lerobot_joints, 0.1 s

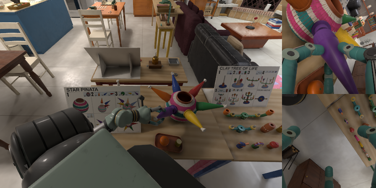R joints 122 23 -119 63 -93 111 -159, 592 -204 464, -1 0 -100, 91 -41 -1, 110, tips 0 -63 147, 55 31 147, -54 31 147. L joints -19 30 0 126 -142 38 -36, 437 229 160, 84 -44 -32, 22 -26 94, 33, tips 0 26 146, 16 -9 143, -25 -16 146. Torso joints 445. Base. Head 43 47. Camera 83 55 721, 50 46 -73, 68 -73 0
{"right_j1.pos": 121.9, "right_j2.pos": 22.8, "right_j3.pos": -119.0, "right_j4.pos": 63.0, "right_j5.pos": -93.4, "right_j6.pos": 111.1, "right_j7.pos": -159.0, "right_grip.pos": 77, "right_thumb_x.pos": 0.0, "right_thumb_y.pos": -63.1, "right_thumb_z.pos": 146.6, "right_index_x.pos": 54.8, "right_index_y.pos": 31.0, "right_index_z.pos": 146.9, "right_middle_x.pos": -54.1, "right_middle_y.pos": 31.2, "right_middle_z.pos": 146.8, "left_j1.pos": -18.9, "left_j2.pos": 30.2, "left_j3.pos": 0.2, "left_j4.pos": 125.8, "left_j5.pos": -142.4, "left_j6.pos": 37.6, "left_j7.pos": -35.8, "left_grip.pos": 23, "left_thumb_x.pos": 0.0, "left_thumb_y.pos": 26.4, "left_thumb_z.pos": 145.8, "left_index_x.pos": 15.6, "left_index_y.pos": -9.2, "left_index_z.pos": 142.9, "left_middle_x.pos": -25.0, "left_middle_y.pos": -15.5, "left_middle_z.pos": 145.9, "t1.pos": 445.4, "forward.pos": 0.0, "left.pos": 0.0, "turn_left.pos": 0.0, "pan.pos": 42.9, "tilt.pos": 46.9}

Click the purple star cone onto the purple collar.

{"right_j1.pos": 121.9, "right_j2.pos": 22.8, "right_j3.pos": -119.0, "right_j4.pos": 63.0, "right_j5.pos": -93.4, "right_j6.pos": 111.1, "right_j7.pos": -159.0, "right_grip.pos": 78, "right_thumb_x.pos": 0.0, "right_thumb_y.pos": -63.7, "right_thumb_z.pos": 146.5, "right_index_x.pos": 54.7, "right_index_y.pos": 30.8, "right_index_z.pos": 146.8, "right_middle_x.pos": -54.5, "right_middle_y.pos": 30.8, "right_middle_z.pos": 146.7, "left_j1.pos": -17.5, "left_j2.pos": 34.8, "left_j3.pos": -2.7, "left_j4.pos": 121.8, "left_j5.pos": -131.3, "left_j6.pos": 31.0, "left_j7.pos": -39.4, "left_grip.pos": 12, "left_thumb_x.pos": 0.0, "left_thumb_y.pos": 12.4, "left_thumb_z.pos": 140.8, "left_index_x.pos": 8.6, "left_index_y.pos": -5.2, "left_index_z.pos": 140.0, "left_middle_x.pos": -10.0, "left_middle_y.pos": -0.5, "left_middle_z.pos": 137.9, "t1.pos": 445.4, "forward.pos": 0.0, "left.pos": 0.0, "turn_left.pos": 0.0, "pan.pos": 42.9, "tilt.pos": 46.9}
